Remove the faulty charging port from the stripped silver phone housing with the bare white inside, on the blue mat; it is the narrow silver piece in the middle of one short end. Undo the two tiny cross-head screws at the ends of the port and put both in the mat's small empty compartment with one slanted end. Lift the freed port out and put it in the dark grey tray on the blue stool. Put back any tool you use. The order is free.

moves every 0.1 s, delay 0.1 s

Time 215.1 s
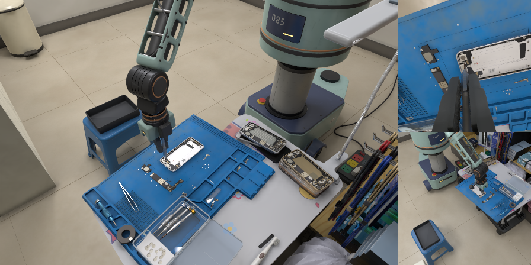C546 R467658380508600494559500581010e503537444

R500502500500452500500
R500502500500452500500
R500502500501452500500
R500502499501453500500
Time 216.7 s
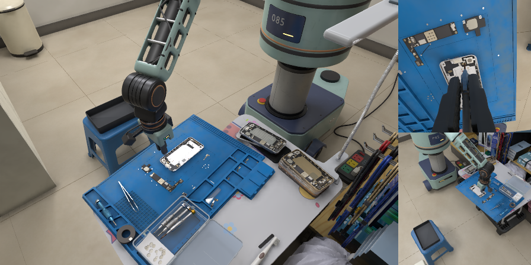C546 R467657379508600506437500578010e506544441

R499499503500574500500
R500499503500578500500
R501500503500580500500
R501499502500580500500
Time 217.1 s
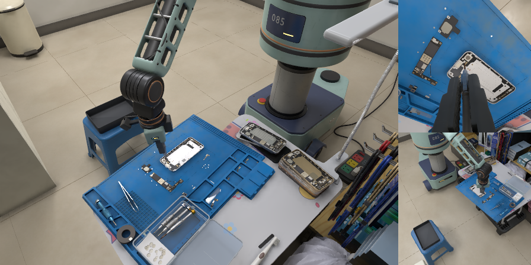C546 R467657380509600498518500598010e503540444

R501499502500581499500
R502499501500580499500
R502499502500581500500
R502499501500580500500
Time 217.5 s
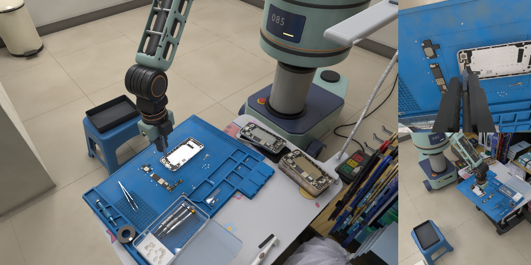C546 R467657380505600492585500552010e503533443

R502499501500581500500
R502499501500580500500
R502499500500581500500
R501499499500581501500
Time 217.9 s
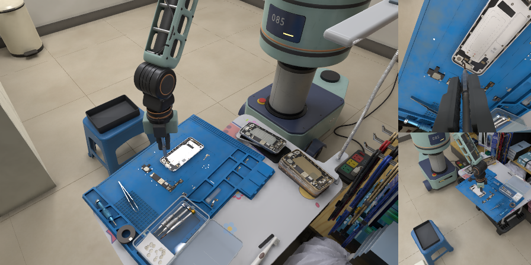C546 R468657380499600491598500482010e508526435

R501499499500581501500
R501499498500580501500
R500498498500580501500
R500498497500580500500
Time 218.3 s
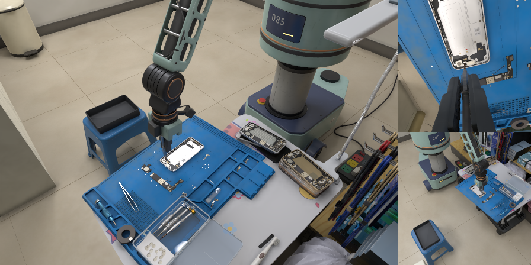C546 R469657380492600495552500414010e518524424

R500499497500580500500
R500499497500580501500
R500500498500580501500
R499499498500581501500
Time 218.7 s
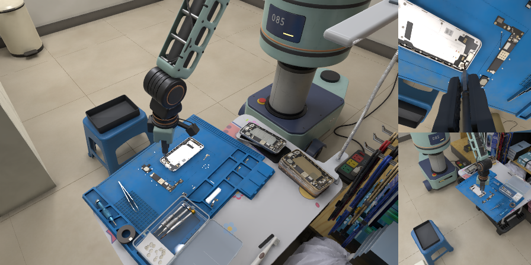C546 R468657379491600503471501404010e526529417

R499499498500577501500
R499500498499557500500
hold
R500501499500510500500
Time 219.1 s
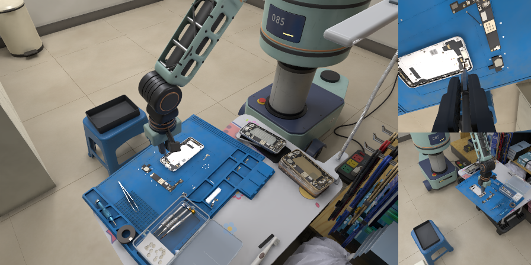C546 R468657379495600509412500452010e529535415

R500502500500496500500
R501502500500488500500
R501502501500485500500
R501502501500484500500
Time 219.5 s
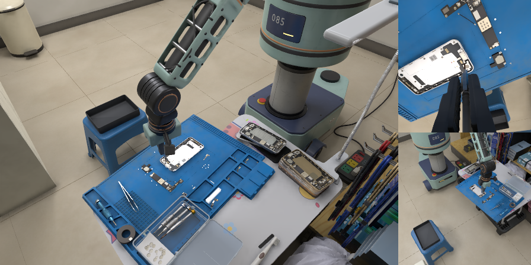C546 R468657379495600508415500448010e529535415

R501502500500484500500
R501501501500484500500
R501502501500486500500
R500502500500490500500
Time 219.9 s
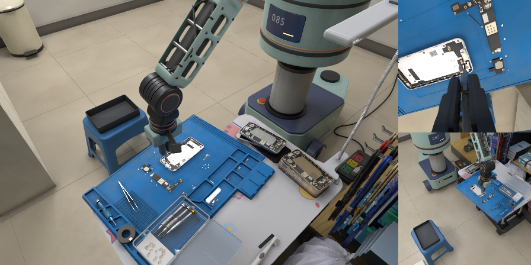C546 R468658379493600507426500433010e529534415

hold
hold
hold
hold
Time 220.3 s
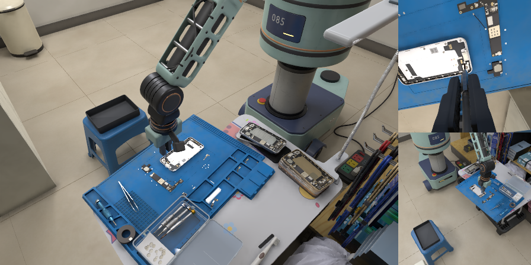C546 R468658379493600507429500430010e529534415

R501502501499486500500
R501502502499473500500
R501502502500461500500
R501502502500457500500
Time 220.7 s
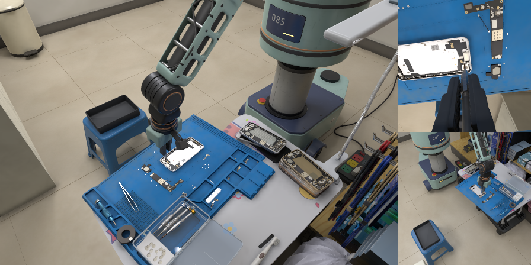C546 R468658379492600505445500417010e528531416

R501502502500455500500
R501502502500454500500
R500502502500453500500
R500502502500453500500
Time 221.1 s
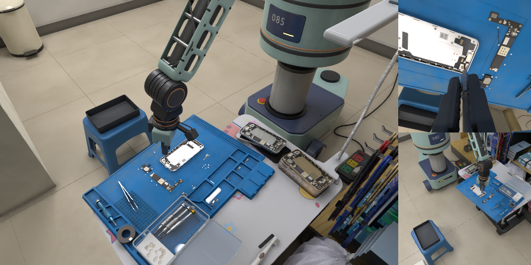C546 R469658379490599500495500400010e524527418

R500502502500453500500e480495517
R500502502500453500500
R500502502500454500500
R500502502500454500500
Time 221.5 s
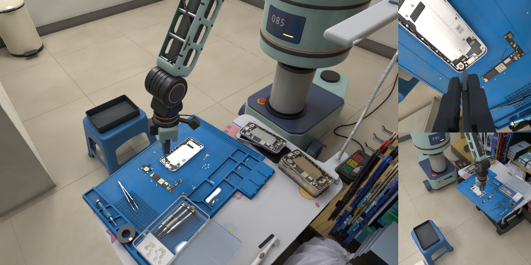C546 R468658380491599496542500409010e518525424

R500502502501454500500
R500502502501453500500
R499503501501453500500
R499503501500453500500
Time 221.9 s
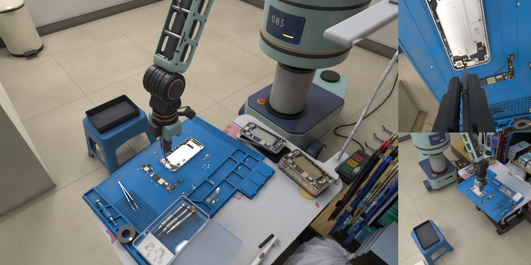C546 R468658380493599493576500434010e513525429

R499503501500453499500
R499502501500456500500
R500502501500467500500
R500503501500480500500
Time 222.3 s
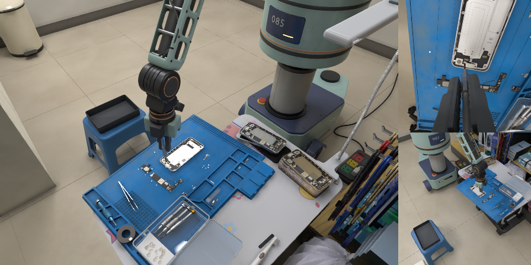C546 R468658380497600491597500474010e508527435

hold
hold
hold
hold
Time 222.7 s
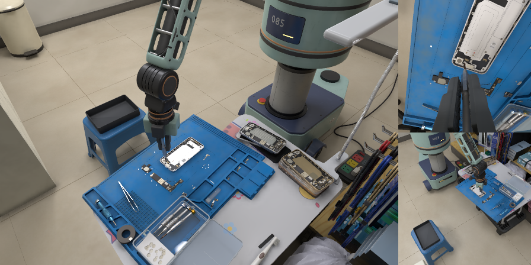C546 R468658380498600490598500482010e508527436

R500502501500487500500
R500502501500474500500
R500502501500463500500
R500502501500459500500
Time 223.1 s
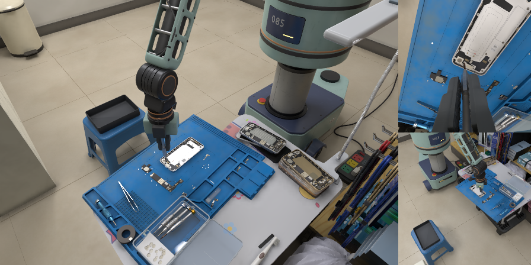C546 R468657380500599490600500502010e506529438

R500502500501457500500
R499502500501457499500
R499502500501456499500
R500502500500456499500
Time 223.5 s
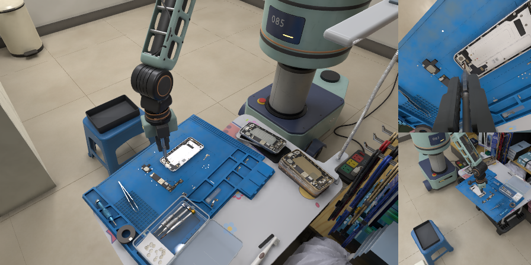C546 R467657380505600492587500550010e504533442

R500502500500456500500
R500502500500456500500
R500502500500456500500
R500502500500456500500
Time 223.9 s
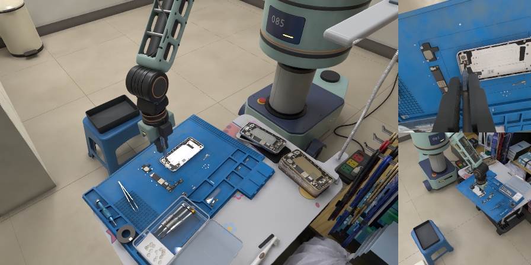C546 R467657380507600494560500580010e503537444

R500502500500455500500
R500502500500455500500
R500502500500456499500
R500502500500456500500
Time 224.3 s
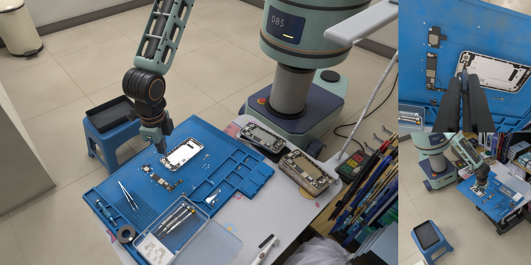C546 R467657380509600498518500598010e504541444

R501503499500456500500
R501502499501456500500
R501502499501455500500
R501502500501456500500
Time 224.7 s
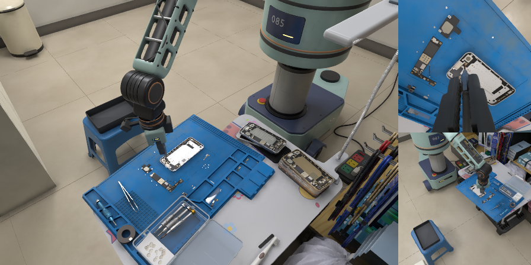C546 R467657379509600503473500596010e505544442

R501502500500455500500
R501502500500458500500
R501500500500468500500
R501497500
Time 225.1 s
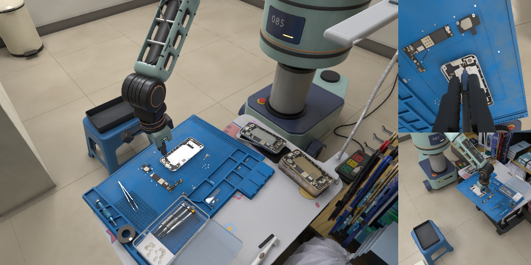C546 R467657379507600506433500574010e506545441

R500496500
R500496500500501500500
R499497501500522500500
R500499502500546500500
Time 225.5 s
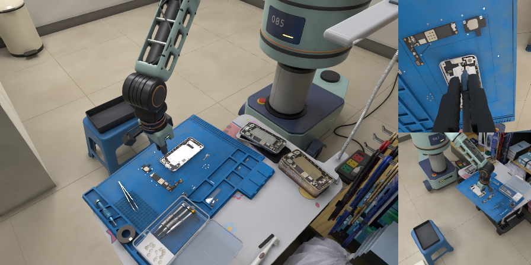C546 R467657379507600506433500574010e506544441

R499499502500565500500e494494507
R500499502500575500500
R500499502500578500500
R500499502500579500500
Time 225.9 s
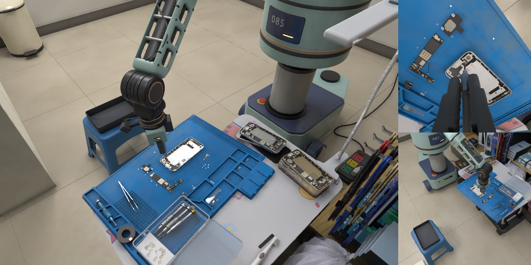C546 R467657379509600500498500600010e504541443

R501499503500580499500
R501499502499580500500
R502499502499581500500
R502499502500581500500
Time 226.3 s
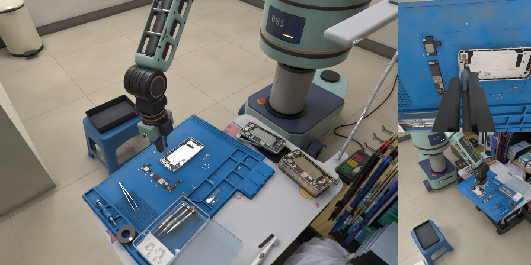C546 R467657380506600493572500569010e503534443

R502499502500581500500
R502499501500580500500
R502499500500580500500
R502499500500580500500
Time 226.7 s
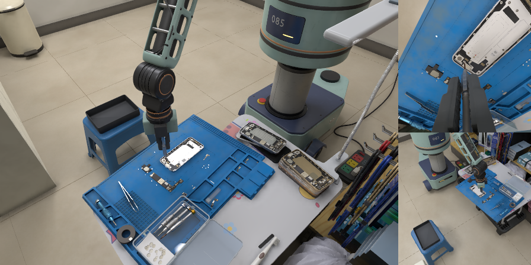C546 R468657380498600491598500482010e507527437

R501499499500581500500
R501499499500581500500
R500499498500581501500
R500499498500580501500
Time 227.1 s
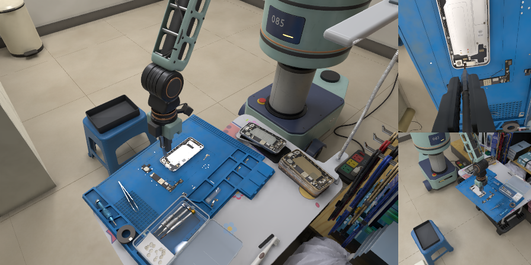C546 R468657380493600494560500420010e516524427

R500499497500580501500
R500499497500580501500
R500499497500580501500
R500499497500580501500
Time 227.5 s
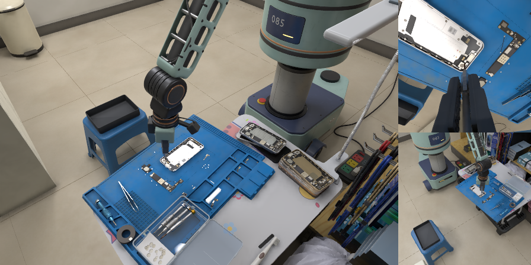C546 R468657379491600502481500402010e525528418

R499499498500580501500
R499499498499577501500
R499499499499557500500
R500499499499534500500
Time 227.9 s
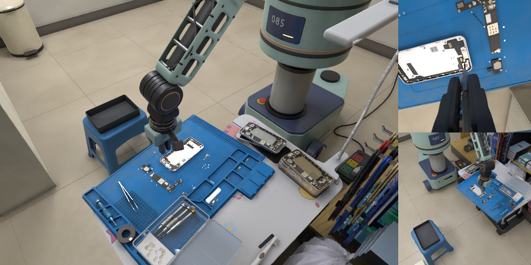C546 R468657379495600508414500449010e530534414

hold
R500499500
R501500500500502500500
hold
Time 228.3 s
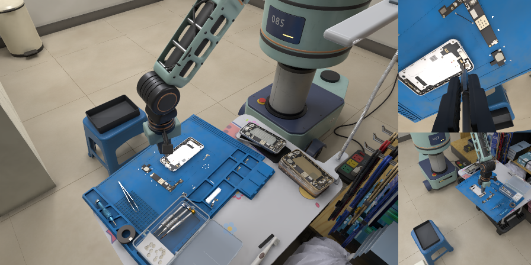C546 R468657379496600509410500456010e530535414

hold
R500500500500495500500
R500501500500490500500
R500502500500486500500
R500503501500485500500
